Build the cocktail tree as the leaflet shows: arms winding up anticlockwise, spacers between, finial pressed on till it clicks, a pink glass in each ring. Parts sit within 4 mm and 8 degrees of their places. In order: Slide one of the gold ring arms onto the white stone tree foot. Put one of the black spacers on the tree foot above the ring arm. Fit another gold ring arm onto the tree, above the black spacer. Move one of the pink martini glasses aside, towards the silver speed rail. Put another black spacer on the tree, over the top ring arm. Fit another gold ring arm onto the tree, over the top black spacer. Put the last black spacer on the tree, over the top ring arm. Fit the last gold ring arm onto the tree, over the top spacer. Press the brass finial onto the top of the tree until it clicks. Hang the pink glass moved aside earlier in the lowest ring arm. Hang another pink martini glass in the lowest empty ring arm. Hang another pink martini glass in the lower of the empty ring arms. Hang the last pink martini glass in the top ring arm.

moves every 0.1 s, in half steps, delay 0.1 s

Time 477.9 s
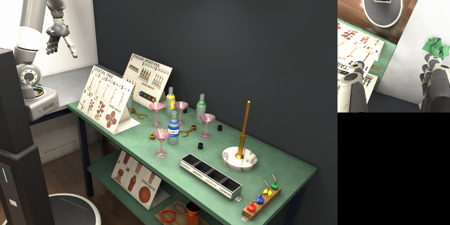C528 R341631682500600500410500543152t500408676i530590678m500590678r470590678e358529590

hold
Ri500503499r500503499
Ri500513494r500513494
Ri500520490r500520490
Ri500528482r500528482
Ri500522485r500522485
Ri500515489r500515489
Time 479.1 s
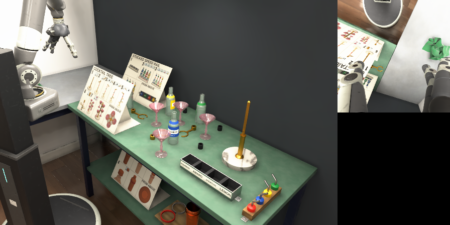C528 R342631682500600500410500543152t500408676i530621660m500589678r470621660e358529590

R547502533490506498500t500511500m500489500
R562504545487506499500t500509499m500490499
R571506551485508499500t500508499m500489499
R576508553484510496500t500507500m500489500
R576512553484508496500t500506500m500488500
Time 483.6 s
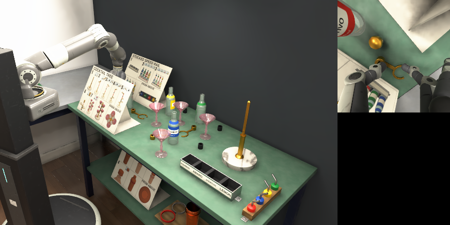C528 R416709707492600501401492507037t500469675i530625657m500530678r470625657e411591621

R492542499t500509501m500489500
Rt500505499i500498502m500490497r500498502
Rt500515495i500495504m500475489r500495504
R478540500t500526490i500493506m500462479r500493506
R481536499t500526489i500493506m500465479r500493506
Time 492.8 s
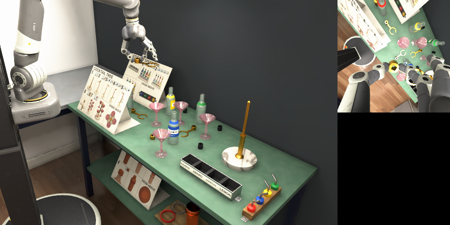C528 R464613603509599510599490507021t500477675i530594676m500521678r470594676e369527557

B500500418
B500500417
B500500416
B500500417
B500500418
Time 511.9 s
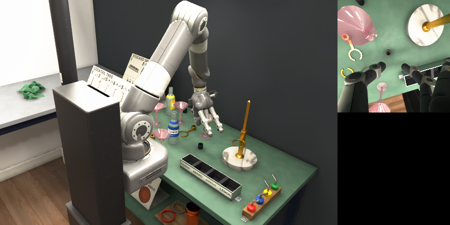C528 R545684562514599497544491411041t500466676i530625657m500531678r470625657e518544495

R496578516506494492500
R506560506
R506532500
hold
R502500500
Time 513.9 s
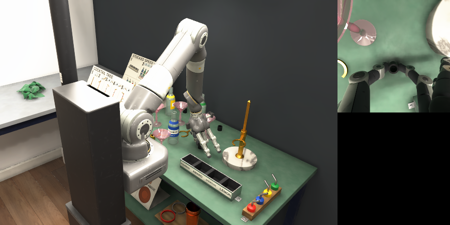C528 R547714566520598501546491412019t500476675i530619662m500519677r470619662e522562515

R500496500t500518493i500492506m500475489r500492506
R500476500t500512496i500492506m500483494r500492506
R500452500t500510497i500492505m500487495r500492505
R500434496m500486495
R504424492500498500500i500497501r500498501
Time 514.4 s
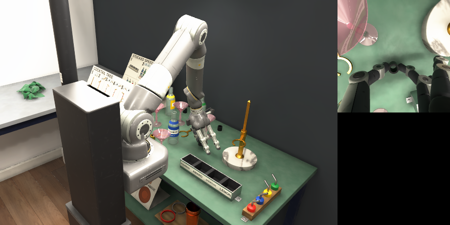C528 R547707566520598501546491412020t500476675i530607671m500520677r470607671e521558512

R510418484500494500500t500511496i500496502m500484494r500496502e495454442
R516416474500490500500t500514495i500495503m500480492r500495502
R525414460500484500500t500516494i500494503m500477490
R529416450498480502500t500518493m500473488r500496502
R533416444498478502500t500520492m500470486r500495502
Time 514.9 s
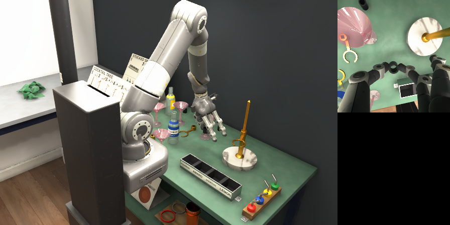C528 R552683558520598503555491417020t500477675i530600674m500520677r470600674e517544495

R537418442500476502500t500522490i500497501m500467484r500494502
R535418442500476502500i500496501
R535416442500476500500t500522491e465468426
R537418444500476500500
R541418449498476502500
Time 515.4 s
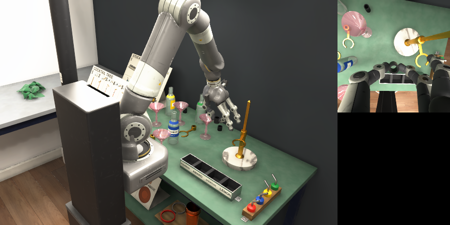C528 R561660543519598508573491432019t500478675i530594676m500520677r470594676e508532473

R547414457498476502500
R552414467500476502500
R562416481500474502500
R568420495500476500500
R572428507500478500500
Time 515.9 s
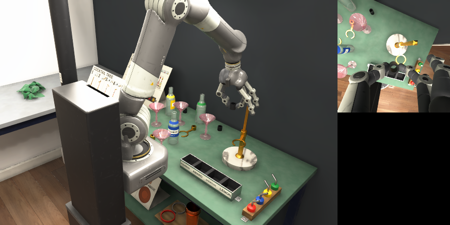C528 R576636534516598512587492451019t500478675i530594676m500520677r470594676e500528462

R570440515498480500500
R558466515498486500500
R540494511500490500500e544518497
R520502506500494500500t500519492i500500501m500470486r500500501
R510500502500498500500t500514495i500498501m500478491r500498501
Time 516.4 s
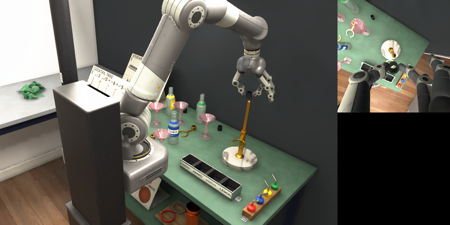C528 R591626537513598514593492465019t500478675i530594676m500520677r470594676e511532462

Rt500509497i500497502m500486495r500497502
Ri500498501r500499501
hold
Ri500501499m500485495r500501499
R500502500
R504506510t500507498i500502499m500488496r500501499
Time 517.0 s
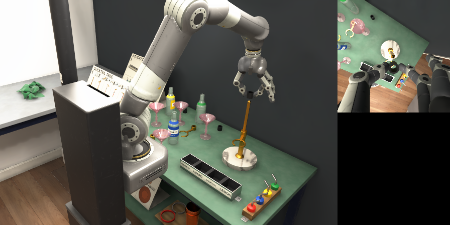C528 R591625537513598514593492465020t500477675i530593677m500521678r470593677e513533462

R508510518t500506498m500489496
R508512518m500490497
R506510516t500505498m500491497
R504510510502500498500t500505499m500492498
R502512506r500501500
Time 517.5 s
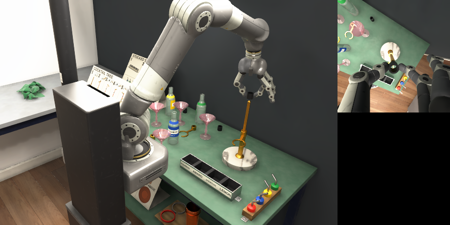C528 R593628541513598514593492465021t500476675i530595676m500521678r470594676e516535463

R500516504m500493498
R500518502
R500520500i500501500r500501500
R500522500
R500524500
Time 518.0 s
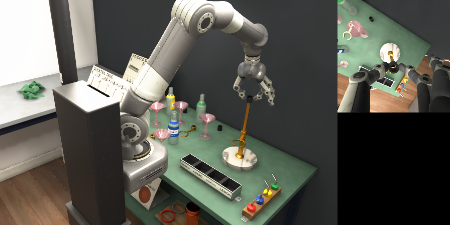C528 R593633542514598515593492465021t500476676i530595676m500521678r470595676e518535464

R500524500498500500500
R500524500492500504500i500501499r500501499
R502524502486500506500
R502528504482500506500
R502532504478500508500
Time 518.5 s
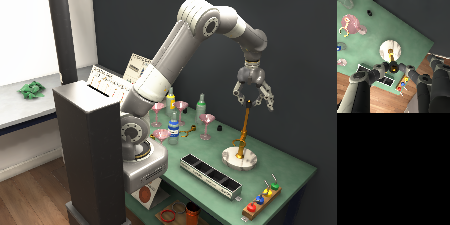C528 R594640542511599507594492466021t500476676i530596675m500521678r470596675e522538467

R500534504476500508500
R502534504476500508500
R502534504476500508500
R500534504476500508500
R500534504476500508500
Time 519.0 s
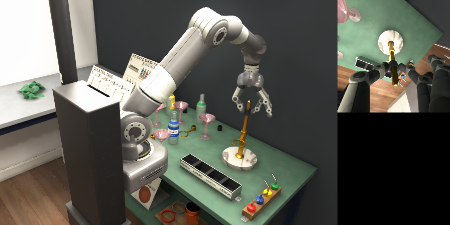C528 R594651543502598483594492467021t500476676i530597675m500521678r470597675e533550482

R502534502476500508500
R502536502478500508500
R502536504478500508500e525554548
R502534502476498508500
R502536502476498510500
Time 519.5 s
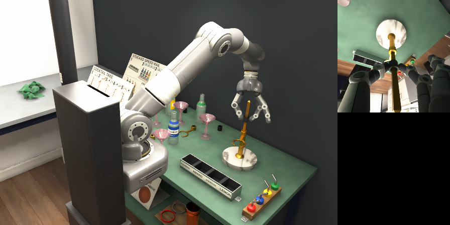C528 R594659543495593464595493469021t500476676i530597675m500521678r470597675e539561494

R500540504478500508500m500493498
R500542504480500506500
R500540500486500504500
R500534500494500502500t500503499m500495498
R500520498t500501500m500498500
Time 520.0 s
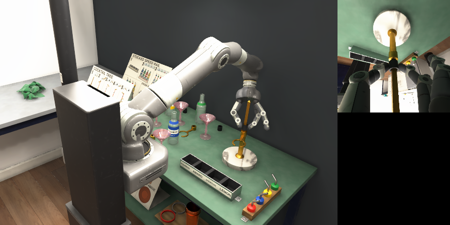C528 R594671543489585448595493470022t500476676i530597675m500521678r470597675e542578508

Rt500499500m500501500
Rt500498500m500502500
Rt500496500m500503500
Rt500495500m500504500
Rt500492500i500513493m500508500r500514493
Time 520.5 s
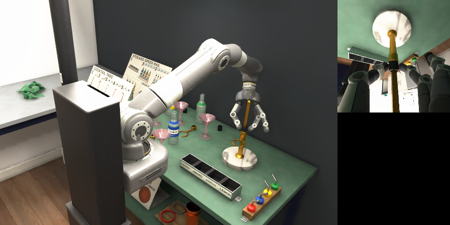C528 R594672543490585448595493470027t500474676i530597675m500524678r470597675e542578508

Ri500517490r500517490
Ri500516490r500516490
Ri500514490r500514490
Ri500511492r500512491
Rr500509493
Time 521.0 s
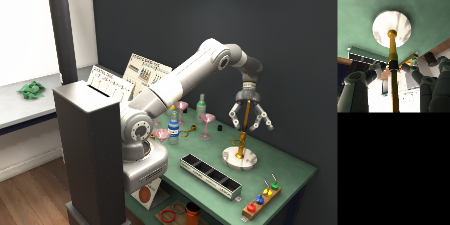C528 R594672543490585448595493470041t500467676i530616663m500531678r470618663e542578508

Ri500506496r500505496
Ri500504497
Rr500501499
R500496502
R502480512
R504462526r500502498
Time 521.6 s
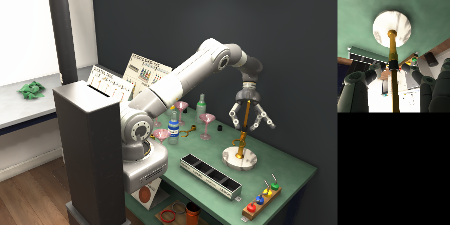C528 R594671544490585448595493470041t500467676i530625657m500532678r470623659e542578508

R496448538500494500500
R481444544498488500500t500499500
R455454547498478500500
R431470549498468500500e460460513
R411484547496460500500e456452507
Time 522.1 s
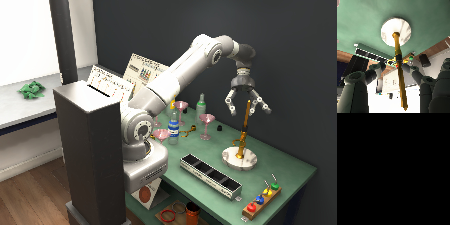C528 R585657556498584447599493486042t500466676i530625657m500532678r470623659e534573514

R403494543496456500500
R401498541496454500500
R401500539496454500500
R401500541498456500500
R401498541498456500500e456472507
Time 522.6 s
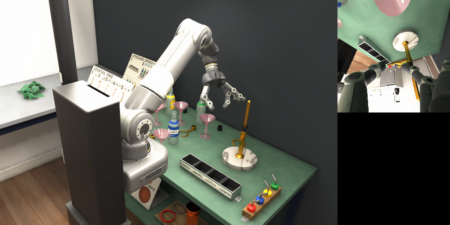C528 R561657567521582447596493526042t500466676i530625657m500532678r470623659e522562516

R402498539496456500500
R402500539496456500500
R402498539498456500500
R402500539498456498500
R402500537498456498500e458490509
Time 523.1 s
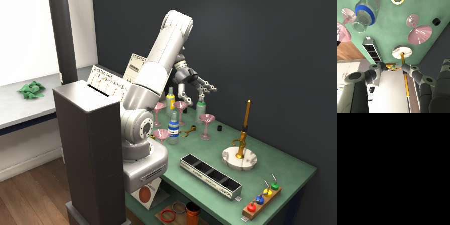C528 R534656578542581459576493565042t500466676i530625657m500532678r470623659e508555518

R402504535498456498500e462492510
R404514529498456498500
R402524521498456498500
R404536511500458498500
R408546503500460498500
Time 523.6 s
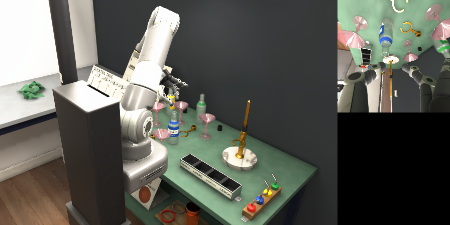C528 R507660587558579479541493591042t500466676i530625657m500532678r470623659e496553522

R414556493500464500500
R418564487500466500500e480516522
R422566483500468498500e480522526
R422568483500468498500
R424568483500468500500
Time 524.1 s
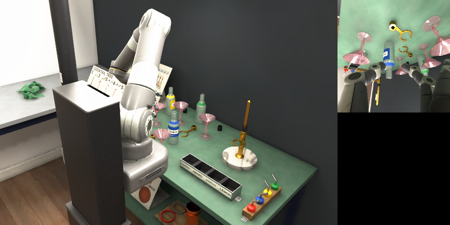C528 R483677584564577500508493599042t500466676i530625657m500532678r470623659e488557528

R430570483500468500500
R452578487500472498500
R476582494500478500500
R500568502500488502500e504544528
R518548504500494500500
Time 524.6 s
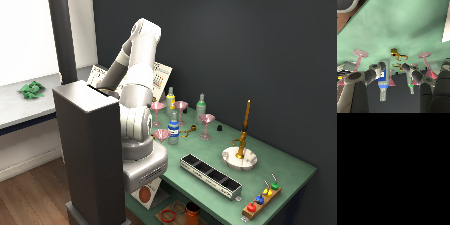C528 R470698582563576516483494598042t500466676i530625657m500532678r470623659e479567537

R516526504
hold
hold
R502498498
hold
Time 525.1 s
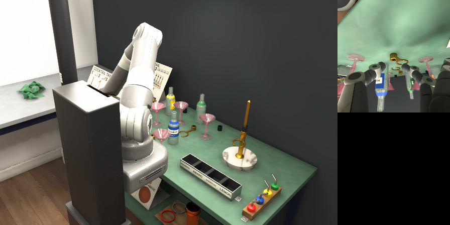C528 R472703582563576517481494598042t500466676i530625657m500532678r470623659e480572540

hold
R514516502
R528532506500500502500
R534538508
R532536508t500504500m500495500r500502498
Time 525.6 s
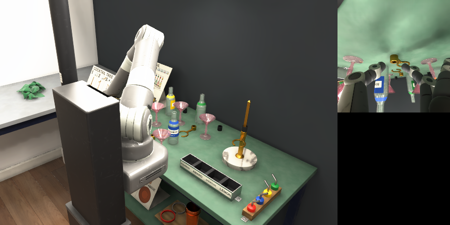C528 R476708583562577517481494598042t500466676i530625657m500532678r470623659e482574541

R526532506502500500500t500512500m500488500
R520524506t500512500m500488500
R512514502t500508500m500497500
Rt500505498i500498501m500489496r500501499
Rt500515493i500495504m500472487r500498501
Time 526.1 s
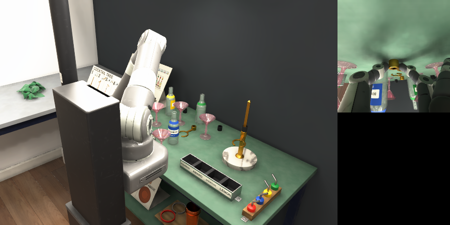C528 R482714585562576517481493598025t500475676i530624658m500524679r470622660e484579543

Rt500526487i500492506m500456475r500495504
Rt500528486i500492506m500457475r500493506
Rt500530486i500492506m500456475r500494504
R498496500t500529487i500492506r500495503
R486480496i500492505r500496503
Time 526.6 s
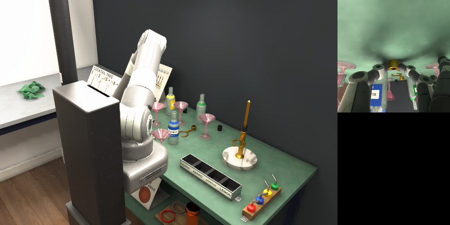C528 R482714585562576517481493598021t500476674i530614665m500521677r470611668e484579543

R474460490i500492505r500493505
R466440486i500492505r500493504e492458480
R466424482i500492505r500499501e494450472
R474414476i500492504r500502499
R482408474i500492504r500499500
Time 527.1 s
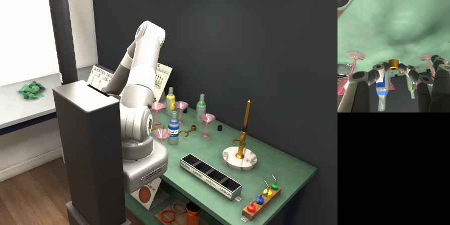C528 R474697580562577518481493598021t500476674i530601673m500521677r470607671e482566536

R486402472i500494503r500499500
R490400472i500496502r500501499
R490398472
R490398470e501438428
R496400470498504500500
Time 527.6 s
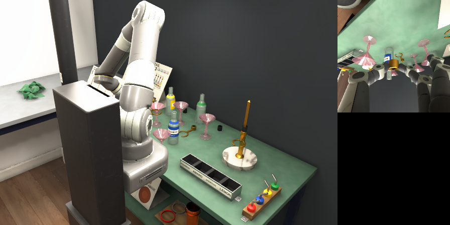C528 R471672573562577518481492598021t500476674i530595676m500521677r470602674e482549521

R508402468498506500500
R526408466500512498500
R546418463500518498500
R570438463498522500500
R586456465498528500500
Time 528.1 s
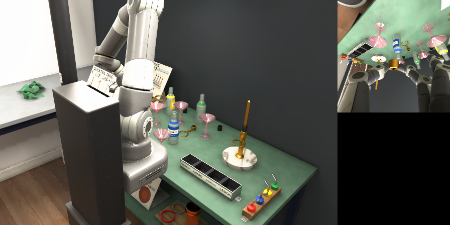C528 R478647563563577512490493599021t500476674i530595676m500521677r470603673e482533497

R594470467500530498500
R596476469500530498500
R598478469500530498500
R598478469500530500500
R598480469500530500500
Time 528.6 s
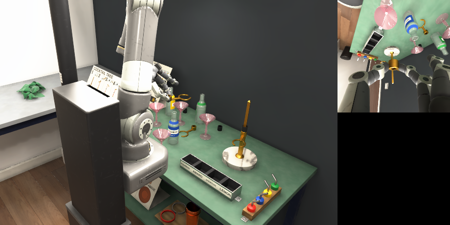C528 R507639553563577492522493597021t500476674i530595676m500521677r470603673e482528481

R596480469498528498500
R596478469498528498500
R598478467500528498500e524500492
R598478467500528498500
R598480467500530498500
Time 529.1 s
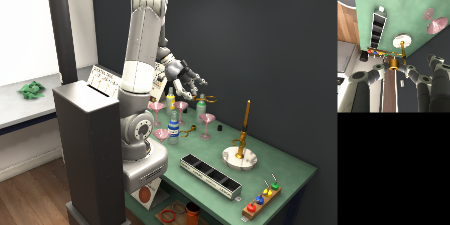C528 R535633544558577474548494588021t500476674i530595676m500521677r470603673e488527478

R596480471500528498500
R596478469500528498500
R598478467500528500500
R598480467500528500500
R598480471500528498500
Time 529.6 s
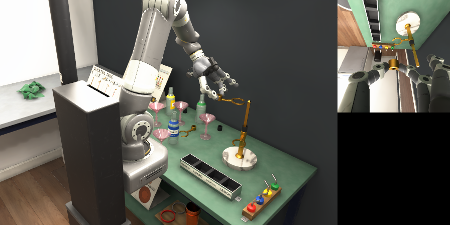C528 R562628535548577459570494571021t500477674i530595676m500521677r470603673e497530480

R598480473500528498500
R600480483498528498500
R598482501498526498500
R580490537500516498500
R553500563500508498500e553550553
